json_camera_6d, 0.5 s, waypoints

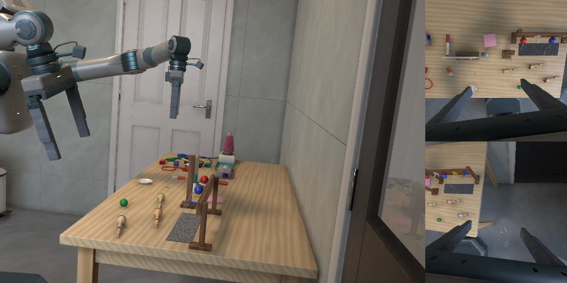R -328 2 928, 18 92 34, -17 37 -91, 128. L -149 -108 1570, -9 98 16, 3 16 -99, 128. Camera 1258, 9 -98 -16
{"right": {"position": [-0.328, 0.002, 0.928], "rotation": [0.967, -0.109, -0.229, -0.174, 0.371, -0.912], "gripper": 0.128}, "left": {"position": [-0.149, -0.108, 1.570], "rotation": [0.995, 0.086, 0.044, 0.030, 0.163, -0.986], "gripper": 0.128}}

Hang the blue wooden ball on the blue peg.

{"right": {"position": [-0.289, 0.080, 0.960], "rotation": [0.953, -0.170, -0.249, -0.131, 0.511, -0.850], "gripper": 0.128}, "left": {"position": [-0.148, -0.108, 1.570], "rotation": [0.995, 0.085, 0.044, 0.030, 0.163, -0.986], "gripper": 0.128}}
